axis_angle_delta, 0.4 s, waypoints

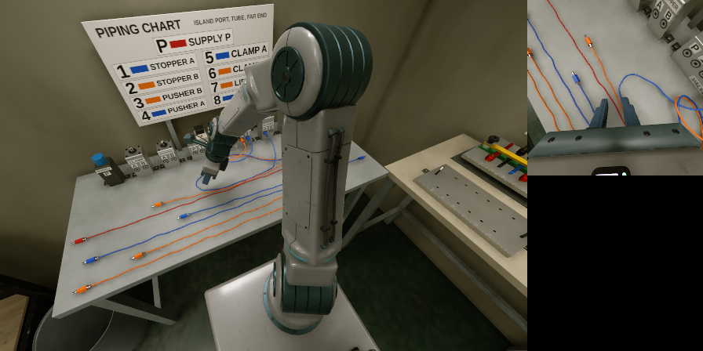R 495 113 95, 19 37 -91, 89 -46 0, 25. Base. Head -24 49. Camera -6 118 638, 60 -27 -76, -41 -91 0

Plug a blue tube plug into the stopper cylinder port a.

position: -5.3 8.5 -1.5; rotation: 0.01 -0.01 1.00 24.7
base: 0.0 0.0 0.0
